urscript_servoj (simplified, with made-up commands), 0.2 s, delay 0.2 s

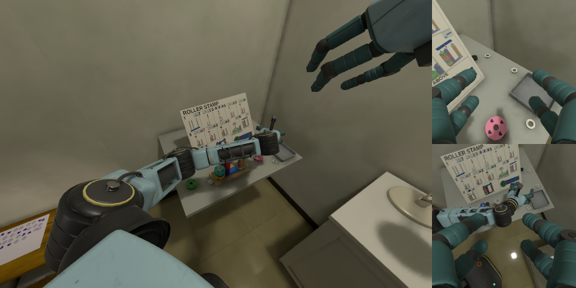R joints 131 19 -80 85 -69 76 -63, 447 75 532, 42 50 -76, 76 -65 0, 42, tips 19 -29 131, 19 29 131, -19 29 131, -19 -28 131. L joints 51 29 -53 88 -2 -70 156, 700 219 190, 86 27 -43, 30 -95 0, 64, tips 19 40 131, 19 -40 131, -19 -40 131, -19 40 131. Torso joints 658. Base. Head 40 41. Camera 118 55 606, 57 49 -66, 65 -76 0
right: servoj([2.2812, 0.3286, -1.4009, 1.4803, -1.2087, 1.3296, -1.1047])
right: rq_move(159)
right: set_thumb([0.019, -0.029, 0.131])
right: set_index([0.019, 0.029, 0.131])
right: set_middle([-0.019, 0.029, 0.131])
right: set_ring([-0.019, -0.028, 0.131])
left: servoj([0.8854, 0.5137, -0.9261, 1.5378, -0.0400, -1.2199, 2.7297])
left: rq_move(110)
left: set_thumb([0.019, 0.040, 0.131])
left: set_index([0.019, -0.040, 0.131])
left: set_middle([-0.019, -0.040, 0.131])
left: set_ring([-0.019, 0.040, 0.131])
set_torso([0.658])
set_base([0.000, 0.000, 0.0000])
set_head([0.7060, 0.7202])

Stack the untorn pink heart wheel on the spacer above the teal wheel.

right: servoj([2.2807, 0.3288, -1.4006, 1.4797, -1.2084, 1.3293, -1.1056])
right: rq_move(160)
right: set_middle([-0.019, 0.028, 0.131])
right: set_ring([-0.019, -0.029, 0.131])
left: servoj([0.6104, 0.3634, -0.7256, 1.3373, -0.3679, -0.9627, 2.7513])
left: rq_move(111)
set_base([0.000, 0.000, 0.0003])
